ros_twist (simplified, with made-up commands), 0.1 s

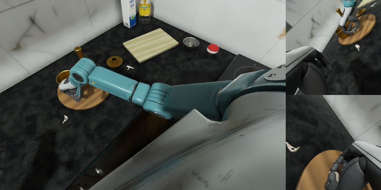R 565 1 35, 2 1 -100, 79 61 3, 0, tips 18 36 106, 19 52 107, 6 43 69. L 395 257 121, 16 -7 -98, -88 43 -18, 18, tips 17 -24 106, 17 -70 108, 6 -44 74. Base. Head -37 57. Camera 106 -42 583, 43 -32 -84, -60 -80 0

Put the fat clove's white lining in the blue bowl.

right_twist: {linear: {x: 0.000, y: 0.000, z: 0.000}, angular: {x: 0.00, y: 0.00, z: 0.00}}
right_gripper: {position: 0.001}
right_thumb: {thumb_x: 0.000, thumb_y: 0.000, thumb_z: 0.000}
right_index: {index_x: 0.000, index_y: 0.000, index_z: 0.000}
right_middle: {middle_x: 0.000, middle_y: 0.000, middle_z: 0.000}
left_twist: {linear: {x: 0.000, y: 0.000, z: 0.000}, angular: {x: 0.00, y: 0.00, z: 0.00}}
left_gripper: {position: 0.018}
left_thumb: {thumb_x: 0.000, thumb_y: 0.000, thumb_z: 0.000}
left_index: {index_x: 0.000, index_y: 0.000, index_z: 0.000}
left_middle: {middle_x: 0.000, middle_y: 0.000, middle_z: 0.000}
cmd_vel: {linear: {x: 0.000, y: 0.000}, angular: {z: 0.00}}
head: {pan: 0.00, tilt: 0.00}
